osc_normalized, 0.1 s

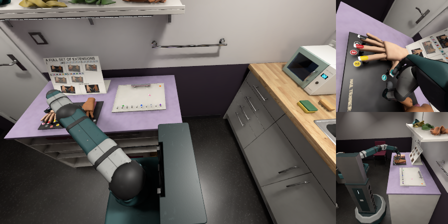R 624 -525 47, -6 7 -100, 71 -69 -9, 14, tips 17 25 106, 18 66 105, 6 43 74. Base. Head -94 52. Camera -69 101 781, -4 -62 -78, -100 7 0

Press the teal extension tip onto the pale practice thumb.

[0.000, 0.000, 0.050, 0.000, 0.000, 0.000, 0.60, 0.000, 0.000, 0.000, 0.000, 0.000, 0.000, 0.000, 0.000, 0.000, 0.000, 0.000, 0.000, 0.000, 0.000]
